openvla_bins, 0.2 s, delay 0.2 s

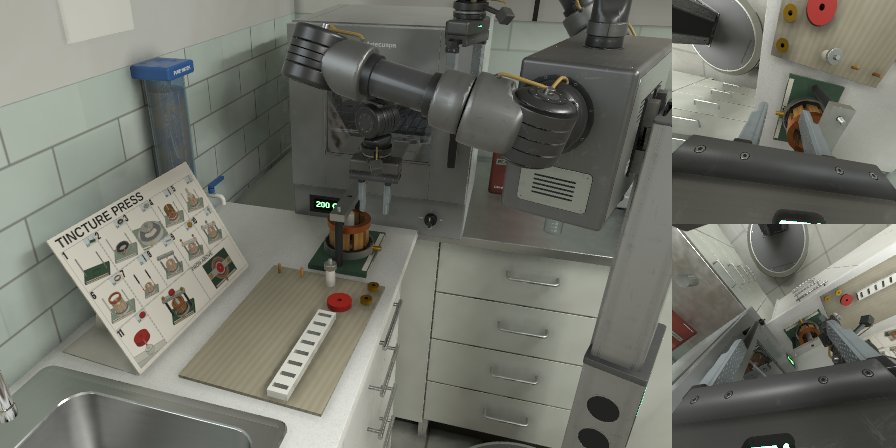R 271 -311 1175, 0 89 46, -60 37 -71, 110. L 89 -40 1282, 0 89 46, -96 -13 26, 44. Base. Camera 1650, 0 -89 -46

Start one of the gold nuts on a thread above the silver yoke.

128 128 128 128 128 128 255 127 164 124 128 128 128 101 128 128 128
